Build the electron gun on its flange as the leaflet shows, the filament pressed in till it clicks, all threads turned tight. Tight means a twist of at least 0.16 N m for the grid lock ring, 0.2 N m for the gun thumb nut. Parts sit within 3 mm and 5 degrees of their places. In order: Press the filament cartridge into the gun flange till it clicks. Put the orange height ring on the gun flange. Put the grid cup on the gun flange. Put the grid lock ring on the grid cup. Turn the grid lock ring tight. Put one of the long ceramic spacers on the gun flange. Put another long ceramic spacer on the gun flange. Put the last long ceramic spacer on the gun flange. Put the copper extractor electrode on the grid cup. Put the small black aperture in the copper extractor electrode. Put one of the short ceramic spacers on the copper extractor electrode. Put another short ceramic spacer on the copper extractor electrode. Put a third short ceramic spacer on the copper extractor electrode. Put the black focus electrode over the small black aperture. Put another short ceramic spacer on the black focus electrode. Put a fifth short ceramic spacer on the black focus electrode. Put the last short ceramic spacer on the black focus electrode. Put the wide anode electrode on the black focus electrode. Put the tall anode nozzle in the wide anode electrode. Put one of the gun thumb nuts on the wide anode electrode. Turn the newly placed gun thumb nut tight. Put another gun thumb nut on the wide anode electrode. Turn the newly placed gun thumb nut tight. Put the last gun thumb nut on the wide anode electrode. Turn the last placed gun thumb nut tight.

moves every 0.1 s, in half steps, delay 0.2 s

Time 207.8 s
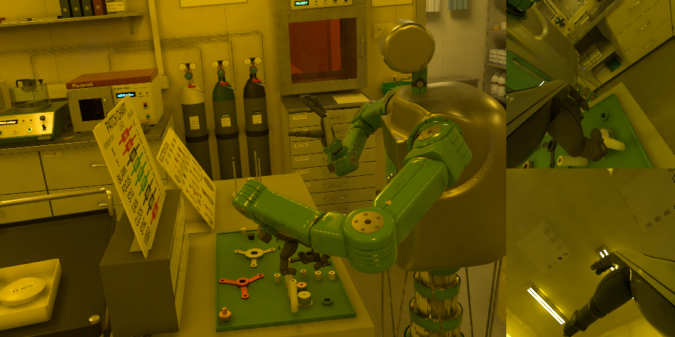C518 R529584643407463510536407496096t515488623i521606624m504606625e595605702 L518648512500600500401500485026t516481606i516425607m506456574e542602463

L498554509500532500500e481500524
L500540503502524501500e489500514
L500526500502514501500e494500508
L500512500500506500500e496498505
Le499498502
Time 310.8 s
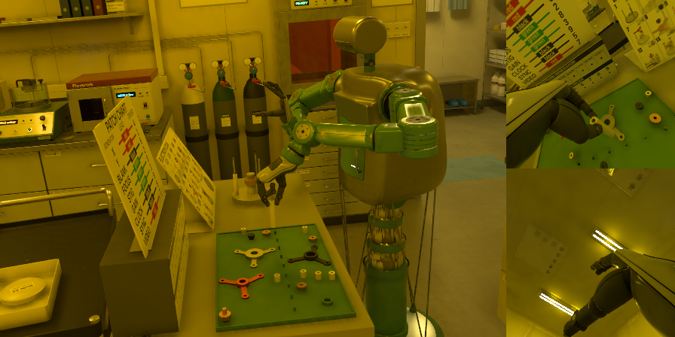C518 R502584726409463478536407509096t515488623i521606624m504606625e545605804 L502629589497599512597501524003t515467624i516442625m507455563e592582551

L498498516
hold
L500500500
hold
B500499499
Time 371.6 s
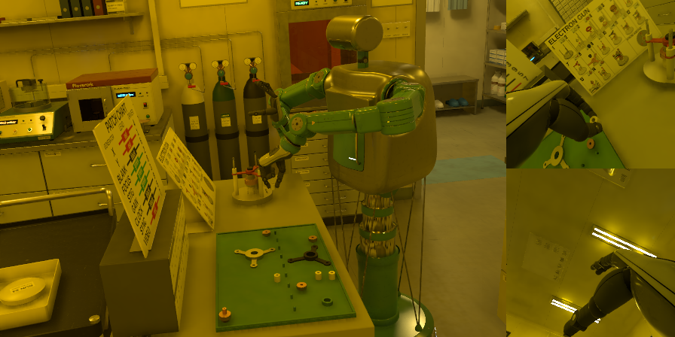C518 R495584732415463463533407515096t515488623i521606624m504606625e524605817 L504631638501599512600499493002t515465624i516440625m507455563e585574583

L481468608502514501500e434474545
L481468608502514501500
L481468608500514500500
L483476609500512500500
L480480609502512501500e437484570
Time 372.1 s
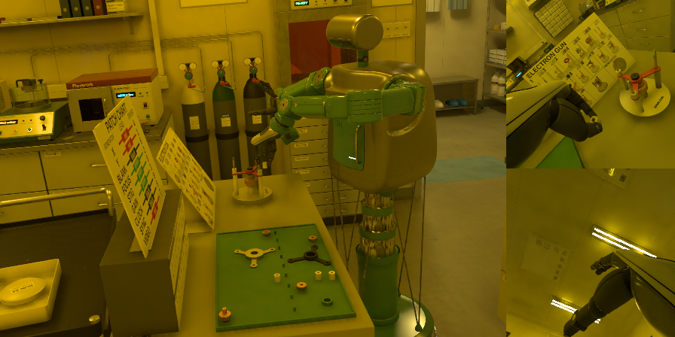C518 R495584732415463463534407515096t515488623i521606624m504606625e524604817 L500624664503599512598500481002t515465624i516440625m507455563e567569596

L480486609502514501500
L482494610500514500500
L482500610500512500500
L483504606502512501500
L483506593502512501500e466506575
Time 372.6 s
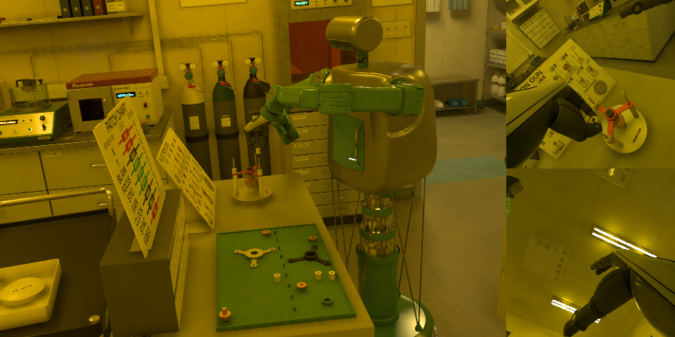C518 R495584732415463463534407515096t515488623i521606624m504606625e524605817 L494621694504599511595499470002t515465624i516440625m507455563e551567617

L488506567502508501500e478502557
L493504541500504503500
L498502519
L499500504500502500500
hold
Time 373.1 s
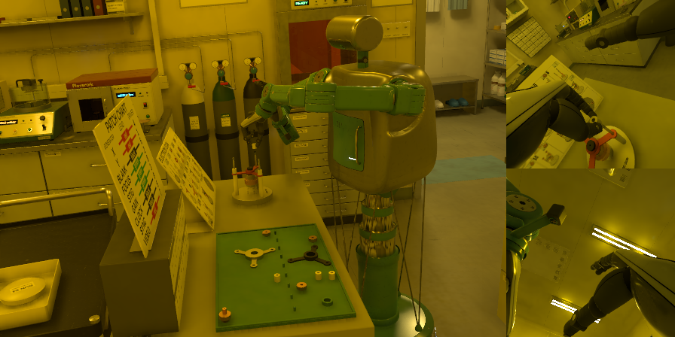C518 R495584732415463463534407515096t515488623i521606624m504606625e524605817 L492622710504599511593500464002t515465624i516440625m507455563e545568630

L500500500500500500500
hold
hold
hold
L501502498500500503500
L501504498
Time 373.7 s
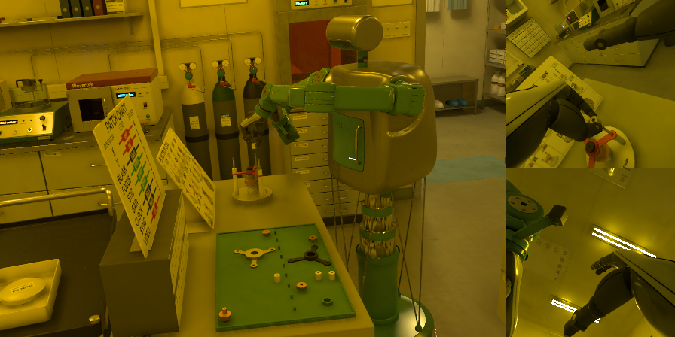C518 R495584732415463463533407515096t515488623i521606624m504606625e524605817 L492622710504599511593500464002t515465624i516440625m507455563e545568630

L501506498500500503500
L500510497
L500512497
L500512500
L500512500
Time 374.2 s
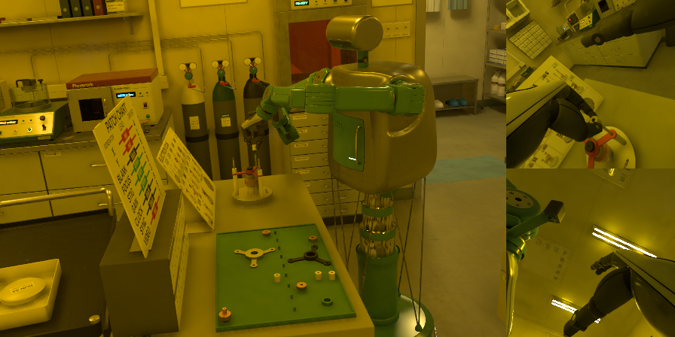C518 R495584732415463463533407515096t515488623i521606624m504606625e524605817 L492624709503599511593502464002t515465624i516440625m507455563e546569629

L500508500
hold
hold
L500518500
L500538500
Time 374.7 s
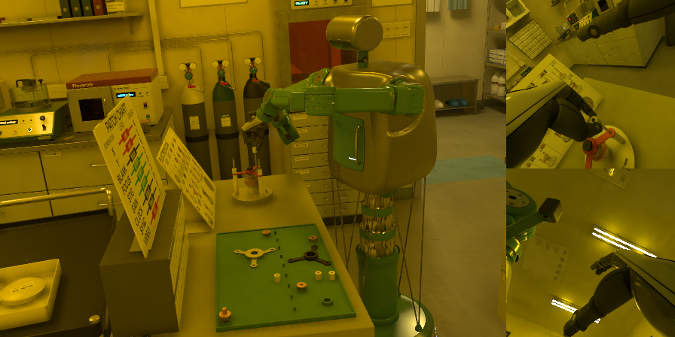C518 R495584732415463463534407515096t515488623i521606624m504606625e524605817 L492626710502599511593502463002t515465624i516440625m507455563e545570629

L500554500
L500560500
L500550500
L500530500
L500512500
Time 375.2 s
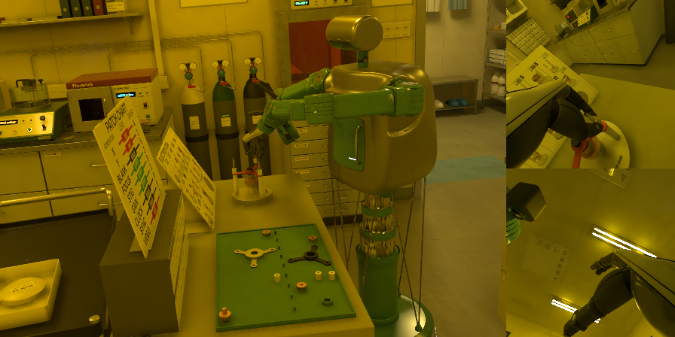C518 R495584732415463463533407515096t515488623i521606624m504606625e524605817 L492638710503599511593502463002t515465624i516440625m507455563e545578630

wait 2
Lt501494498i501506498
Lt500499500i500501500
Lt500501500i500499500
L500498500t500502500i500498500
L500482500t500502500i500498500
L500462500t500503500i500497500
L501432498t500509500i499492500m500500502
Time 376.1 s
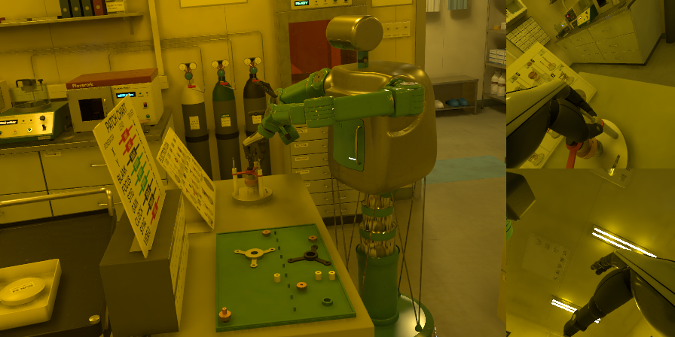C518 R495584732415463463533407515096t515488623i521606624m504606625e524605817 L492638710502599511593502463006t515468624i516438625m507455563e545578630

L501410493t500514500i499487500m500503504
L508410468t500515500i499486500m499502508
L516428441m499501507
L522464418498498499500m500499506e534472430
L524500405497498500500m500499503
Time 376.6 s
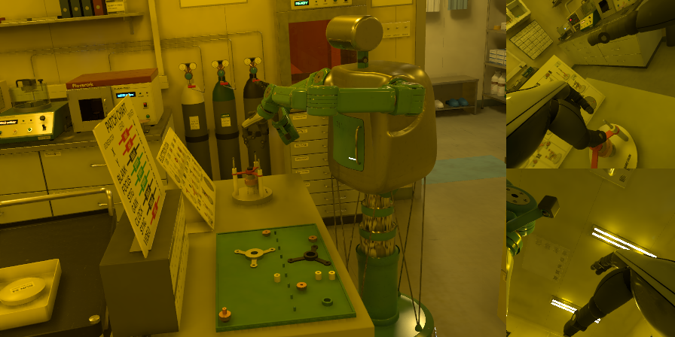C518 R495584732415463463534407515096t515488623i521606624m504606625e524605817 L493618703502599511593502464029t515483624i515422625m506457571e548568623

L525522400497498500500
L526530399m500500501
L525532400497498500500
L525532400496498499500e559516432
L525532400e566508435
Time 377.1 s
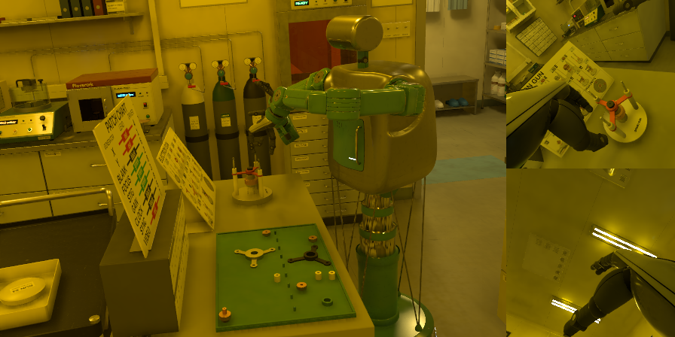C518 R495584732415463462533407515096t515488623i521606624m504606625e524605817 L500623677501600509594502465032t515486624i515421625m506457574e561570601

L525532400
L526532399497498500500
L528534400496498499500
L525532400496498499500
L525532400
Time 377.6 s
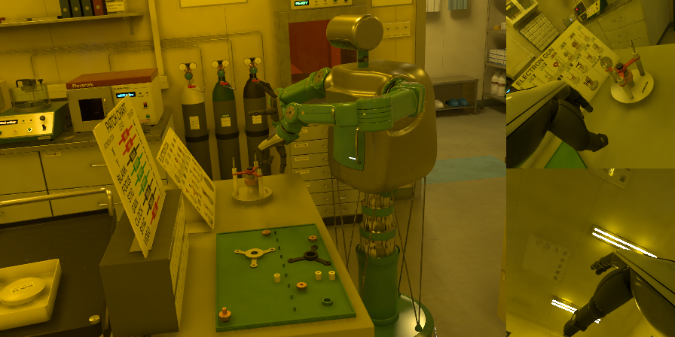C518 R495584732415463463533407515096t515488623i521606624m504606625e524604817 L507631649501600507594502466032t515486624i515421625m506457574e580575586

L525530400497498500500e569510470
L525532400497498500500e568508475
L525532400497498500500e563510481
L525530400497498500500
L525530400497498500500
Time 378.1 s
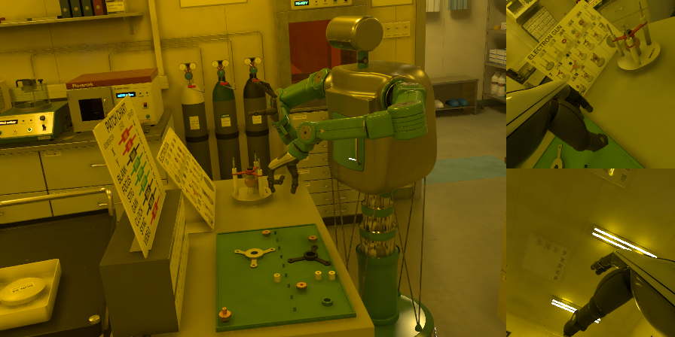C518 R495584732415463463533407515096t515488623i521606624m504606625e524605817 L514640623500600504595501468032t515486624i515421625m506457574e599578578

L525532400497498500500
L526532399
L526532399497498500500
L525532400496498499500
L524532402496498499500
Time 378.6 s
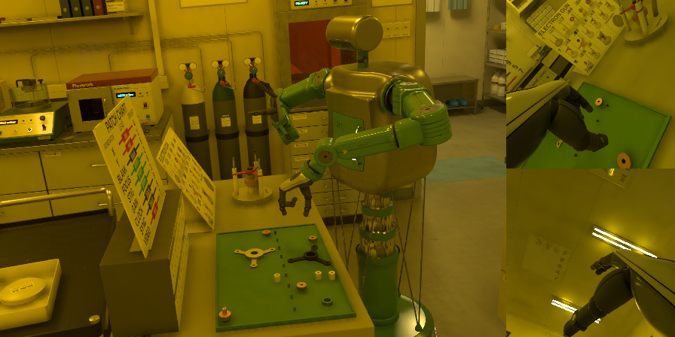C518 R495584732415463463533407515096t515488623i521606624m504606625e524605817 L521648596500600503595501470032t515486624i515421625m506457574e612582576

L522528408e513506500
L522526418497498500500
L517518440
L511512463
L504504482
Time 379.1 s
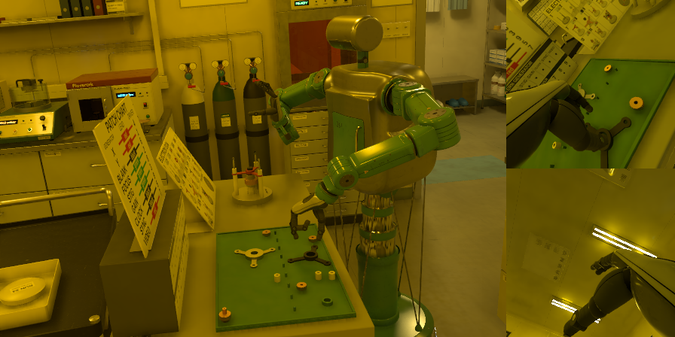C518 R495584732415463463533407515096t515488623i521606624m504606625e524605817 L527655573500600501596500471032t515486624i515421625m506457574e616585576

hold
hold
hold
L499512502
L499524502
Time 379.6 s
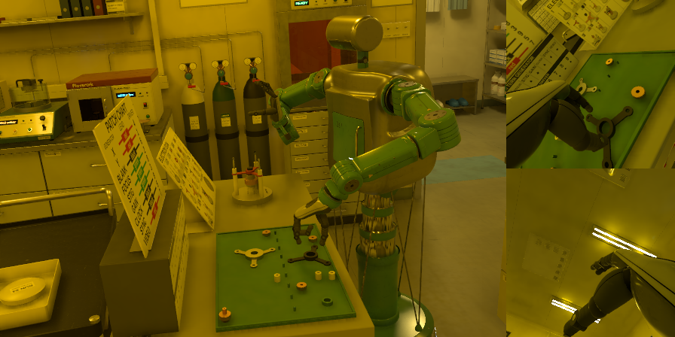C518 R495584732415463463534407515096t515488623i521606624m504606625e524605817 L528656571500600500596500471032t515486624i515421625m506457574e616585576

L500534500
L501538498
L498532499
L499522502
L500510500
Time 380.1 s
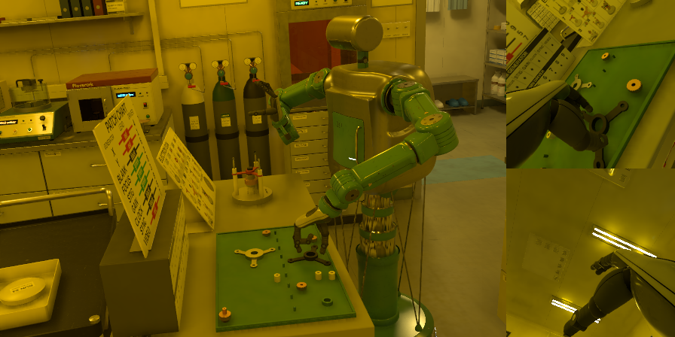C518 R495584732415463463533407515096t515488623i521606624m504606625e524605817 L527664571500600501596500471032t515486624i515421625m506457574e614588576

hold
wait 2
Lt500494500i500506500
Lt500489500i500511500
Lt501495500i501505500
L500500500497500500500t500499500
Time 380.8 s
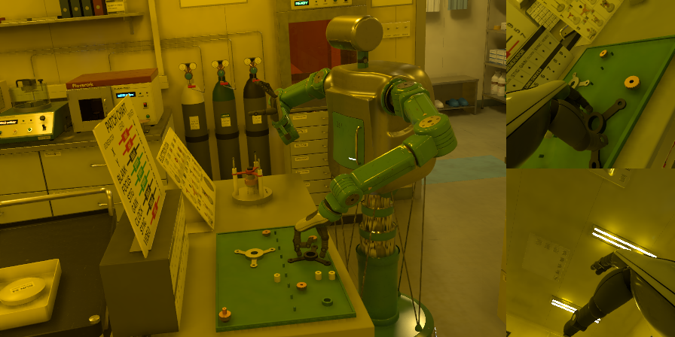C518 R495584732415463463533407515096t515488623i521606624m504606625e524605817 L527665571500600500596500471027t515483624i515424625m506457574e613589577

Lt500498499i500504499
L500500500500500500500t501490498i501512498m500500498
Lt501483496i502518496m500500497
Lt501482496i502518495m500500497
Lt501482496m500500497
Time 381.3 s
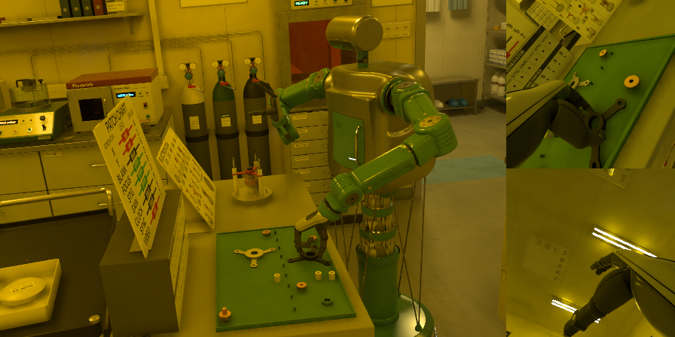C518 R495584732415463463533407515096t515488623i521606624m504606625e524605817 L527665571500600499596500471020t515478624i515430625m506457573e613589577

Lt502482496m500500497
Lm500500497
Lm500500497
hold
Lm500500497
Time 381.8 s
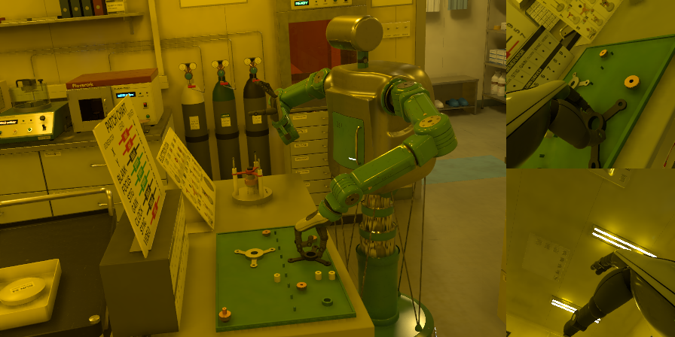C518 R495584732415463463533407515096t515488623i521606624m504606625e524605817 L527665571500600500596500471019t515478624i515431625m507457567e613589577

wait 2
L500482503m500499498
L497466510
L486456540
L477456571500502500500e494474498
L471456589
